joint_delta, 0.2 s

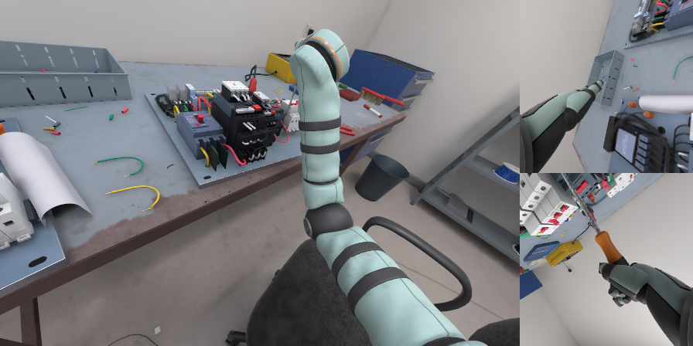R joints 87 36 8 94 2 -84 -51, 759 -415 268, 34 -92 17, 94 33 -11, 0, tips 41 68 69, 16 35 55, 7 33 56. L joints 139 65 -66 81 123 -126 74, 675 208 234, -4 27 -96, -99 15 9, 25, tips 47 -87 63, 22 -121 81, 3 -129 86. Torso joints 11. Base. Head -28 15. Camera 348 -44 315, 60 -45 -65, -41 -88 24

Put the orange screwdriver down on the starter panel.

R455541544554694545410500t493506495i499503495m500505493 L498500500501499501500500t501500500i500500500m500500500 B500500500 E500501
